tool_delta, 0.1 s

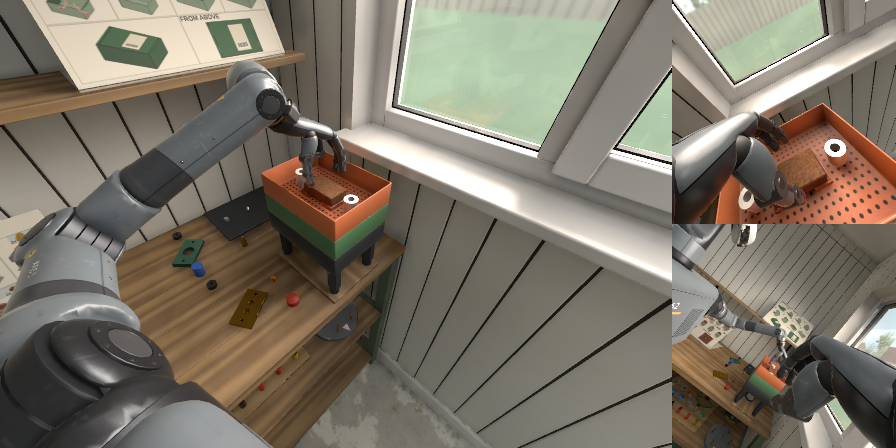R 333 173 83, -44 82 37, -63 -58 52, 24, tips 16 26 124, 25 67 124, 6 67 125, -13 40 66. L -24 322 527, 16 97 -15, -70 1 -71, 66, tips 17 -5 124, 27 -88 125, 6 -87 125, -13 -40 63. Base. Head 30 42. Camera 613, 0 67 74, 100 0 0

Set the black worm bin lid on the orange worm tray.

R500500500500500500499t500499500i500501500m500500500r500500500 L506500475500500500500t500499500i500499500m500499500r500500503 B500500500
